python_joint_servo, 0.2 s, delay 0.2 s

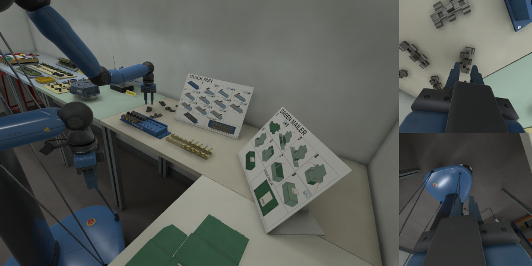R joints 2 -42 143 0 -101 -2, 183 -219 88, 0 0 -100, 0 -100 0, 18. L joints 31 27 70 0 -97 -139, 524 481 57, 0 0 -100, -95 32 0, 28. Torso joints 719. Base. Camera 248 -754 547, 42 76 -49, 90 -44 9
right.servo_j([0.030, -0.736, 2.492, -0.002, -1.755, -0.029])
right.gripper.move(0.018)
left.servo_j([0.540, 0.475, 1.218, 0.001, -1.697, -2.434])
left.gripper.move(0.028)
torso.move(0.719)
base.move(0.000, 0.000, 0.000)

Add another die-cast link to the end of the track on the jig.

left.servo_j([0.539, 0.468, 1.180, 0.001, -1.650, -2.442])
